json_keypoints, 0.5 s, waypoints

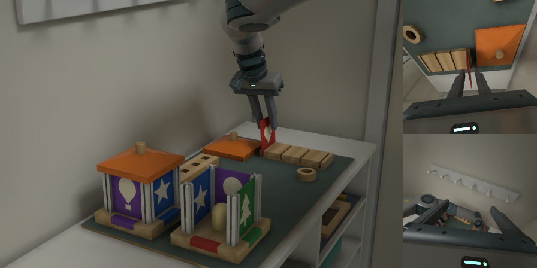R 550 -38 623, 65 58 -50, 66 -75 0, 128. L 729 -103 93, 8 -38 -92, 92 38 -8, 30. Camera -307 895 577, 76 -56 -34, -60 -80 -1
{"right": {"points": [472.4, -107.2, 682.6, 501.1, 17.3, 623.0, 599.2, -93.5, 622.6]}, "left": {"points": [719.5, -56.8, 203.4, 752.1, -93.5, 91.1, 705.9, -112.4, 95.0]}}

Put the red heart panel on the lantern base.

{"right": {"points": [472.4, -107.4, 682.5, 501.2, 17.0, 622.9, 599.3, -93.8, 622.6]}, "left": {"points": [719.8, -57.0, 203.8, 738.4, -99.2, 92.6, 719.9, -106.8, 94.2]}}
